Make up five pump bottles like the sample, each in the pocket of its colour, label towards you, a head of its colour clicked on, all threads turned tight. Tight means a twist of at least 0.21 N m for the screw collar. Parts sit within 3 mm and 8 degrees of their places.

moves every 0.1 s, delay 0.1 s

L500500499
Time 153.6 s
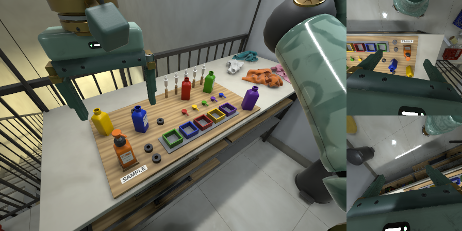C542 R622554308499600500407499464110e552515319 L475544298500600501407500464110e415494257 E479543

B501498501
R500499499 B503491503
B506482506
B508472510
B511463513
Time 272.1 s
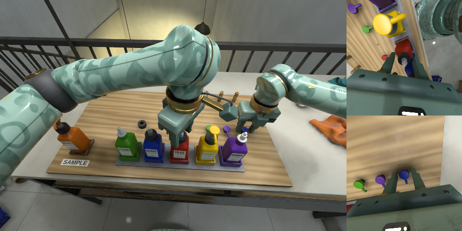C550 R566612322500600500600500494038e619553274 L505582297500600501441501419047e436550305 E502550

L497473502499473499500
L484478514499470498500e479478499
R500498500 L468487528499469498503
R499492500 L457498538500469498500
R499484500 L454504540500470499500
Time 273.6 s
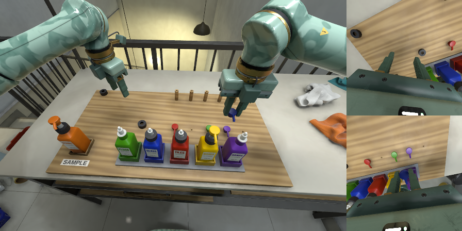C550 R539578314500600500600500494024e604537288 L450584346505600507582500443053e396546292 E502550

R446481484 L455519540502469500500
R445483484e452493520 L456520540502470500500
R445485484e449495517 L457522539503470500500
R445487484e448493513 L459524537503471501500
R445489483e446494509 L468524529502476501500
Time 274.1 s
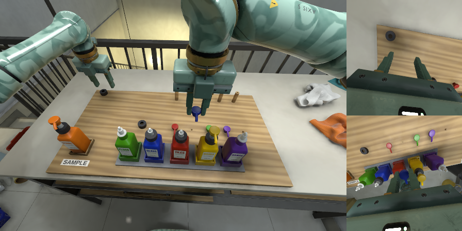C550 R508567305500600500600500494024e574530300 L424596369501599511600499501056e401550295 E502550

R446492484 L479521519502482501500
R455497486 L491513509502490501500
R467502490
R483502495 L502500501
hold
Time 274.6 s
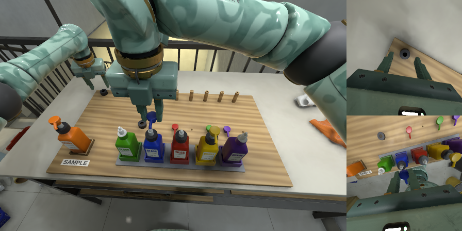C550 R486565298500600499600500494024e555529301 L416604376498599512597500523056e406551297 E502550

hold
hold
hold
R500509500500501500500
R501518500
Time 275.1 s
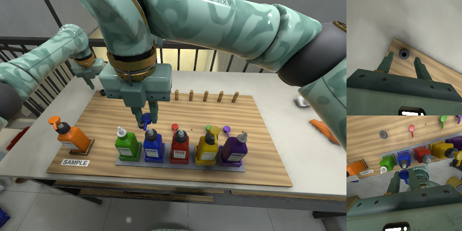C550 R484566298499600500600501494024e554530301 L416604376497599513597500523056e406552297 E502550

R501518500
R500513500
R500511499
R500510499
R500510499
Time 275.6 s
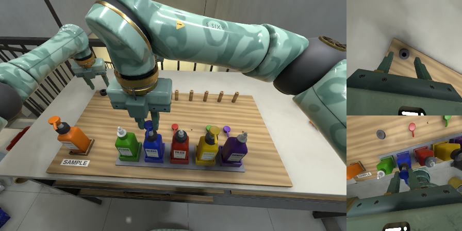C550 R484573298499600499600501493024e555535302 L416604376497599513597500523056e406552297 E502550

R500511499
R500512500
R501513500
R501513500
R501511500
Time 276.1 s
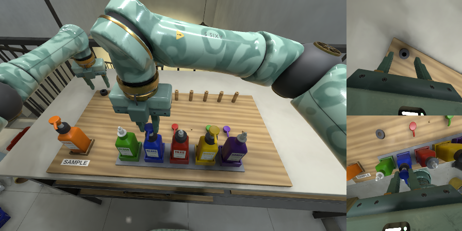C550 R484576299499600500600501493024e555537302 L416604376497599513597500523056e406552297 E502550

hold
hold
R500505500
R500501500
R500497499
R500495499
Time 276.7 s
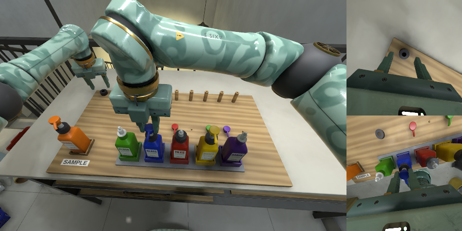C550 R484576298499600499600501493024e555536302 L416604376497599513597500523056e406552297 E502550

hold
R501497499
hold
R500499500
hold
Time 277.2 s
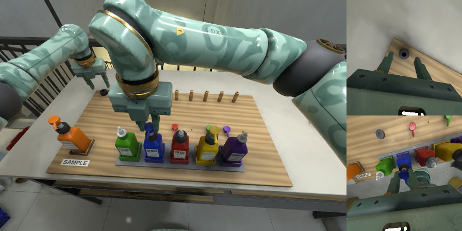C550 R485575298499600499600501493024e555536302 L416603376497599513597500523056e406551297 E502550

hold
hold
R500500499
R500501499500500500518
hold
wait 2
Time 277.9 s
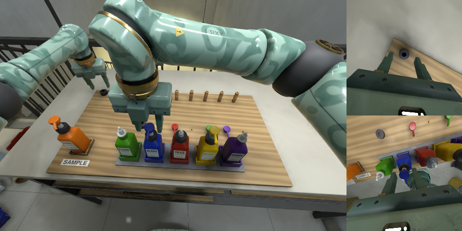C550 R484575298499600499600501493042e555536302 L416604376497599513597500523056e406552297 E502550

hold
R501498500
R501496500
R500489499
R498483501500500500505
R492486514e491491499
R486497528500500500505
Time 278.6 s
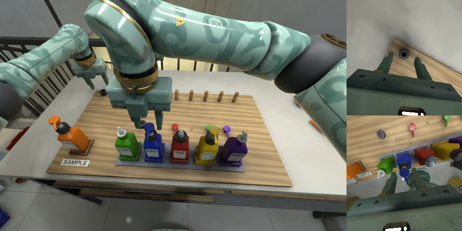C550 R484571299499600499600501493047e554533301 L416604376497599513597500523056e406552297 E502550

R481515537500499500500
R480529540501499500504
R480539538501499500500
R482544536
R484547532501499501500
